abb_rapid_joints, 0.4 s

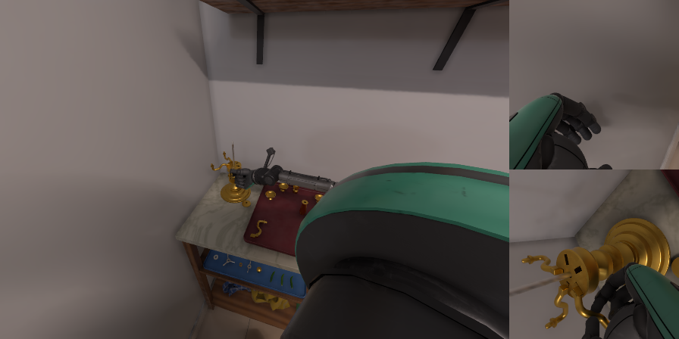R joints -3 65 -10 95 60 -18 142, 558 -418 167, 85 53 0, 31 -49 -81, 0, tips 18 35 106, 19 54 108, 6 45 62, -10 42 56, -22 42 51. L joints -41 12 0 132 3 -55 6, 268 230 -13, -3 4 -100, -100 5 4, 39, tips 15 -20 124, 21 -74 125, 4 -74 126, -12 -75 122, -28 -76 109. Torso joints 376. Base. Head -46 34. Camera 72 -65 602, 57 -59 -57, -72 -70 1
T_ROB_R: MoveAbsJ [-3.4,65.0,-10.0,95.4,60.2,-18.1,141.6], vmax, fine, tool0;
T_ROB_R: g_MoveTo 0.0;
T_ROB_R: Set_thumb [18.2,35.1,106.0];
T_ROB_R: Set_index [18.8,54.2,107.9];
T_ROB_R: Set_middle [6.3,44.9,62.4];
T_ROB_R: Set_ring [-9.7,42.4,55.9];
T_ROB_R: Set_little [-22.0,42.1,51.0];
T_ROB_L: MoveAbsJ [-41.2,11.7,0.2,132.1,2.9,-54.5,6.2], vmax, fine, tool0;
T_ROB_L: g_MoveTo 39.0;
T_ROB_L: Set_thumb [14.7,-19.7,124.3];
T_ROB_L: Set_index [21.0,-73.6,125.4];
T_ROB_L: Set_middle [4.1,-73.6,125.5];
T_ROB_L: Set_ring [-12.4,-74.6,121.7];
T_ROB_L: Set_little [-27.6,-76.5,109.2];
Set_torso [376.5];
Set_base [0.0,0.0,0.0];
Set_head [-45.8,34.1];

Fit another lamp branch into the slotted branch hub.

T_ROB_R: MoveAbsJ [-0.6,37.5,2.5,101.1,19.6,-39.8,158.7], vmax, fine, tool0;
T_ROB_R: g_MoveTo 0.1;
T_ROB_R: Set_thumb [18.7,41.0,103.6];
T_ROB_R: Set_index [19.9,48.7,105.1];
T_ROB_R: Set_middle [6.3,44.8,63.0];
T_ROB_R: Set_ring [-9.8,42.6,55.6];
T_ROB_R: Set_little [-21.7,42.2,51.1];
T_ROB_L: MoveAbsJ [-41.1,11.8,0.3,132.1,3.0,-54.6,6.1], vmax, fine, tool0;
T_ROB_L: Set_thumb [14.8,-19.3,124.5];
T_ROB_L: Set_index [20.9,-73.8,125.5];
T_ROB_L: Set_middle [4.1,-73.7,125.2];
T_ROB_L: Set_ring [-12.5,-75.0,121.7];
T_ROB_L: Set_little [-27.5,-76.6,109.1];
Set_base [-0.1,0.1,0.0];
